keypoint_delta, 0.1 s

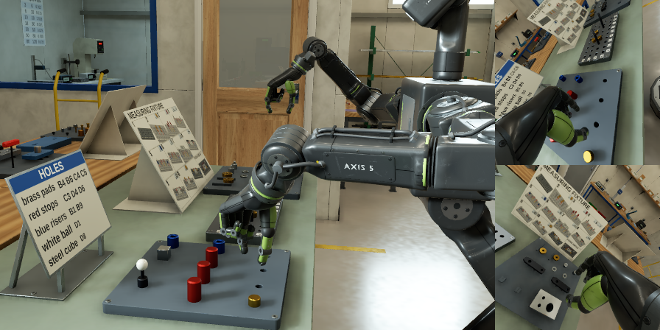R 106 176 1578, -1 100 0, -100 0 6, 28, tips 15 17 124, 15 76 125, 6 44 75, -10 40 66, -21 39 60. L 16 335 790, 0 100 0, 56 0 -83, 23, tips 16 -21 124, 15 -73 126, 7 -44 74, -10 -40 66, -21 -39 60. Base. Camera 399, 0 22 97, 100 -2 0

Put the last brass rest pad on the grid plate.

R500500500504500500495500500t499500500i500500500m500500500r500500499l500500500 L501511457502501496499501505t500500500i501500500m500500500r500500500l500500500 B500500500
